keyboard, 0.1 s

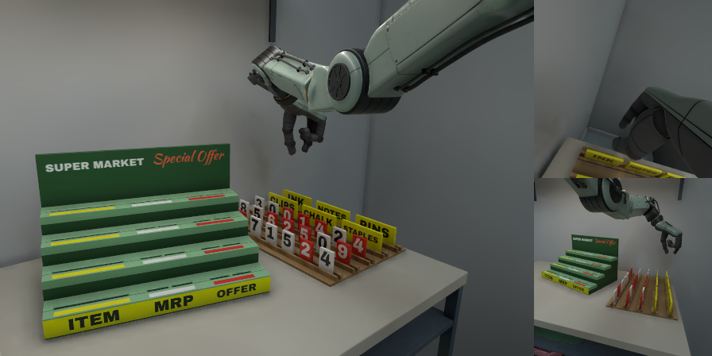R 93 228 1136, -5 98 22, 86 -7 51, 10, tips 19 35 149, 21 77 150, 8 53 90, -13 48 80. Base. Camera 416, 1 27 96, 100 -3 0

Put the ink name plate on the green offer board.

> f4 x1
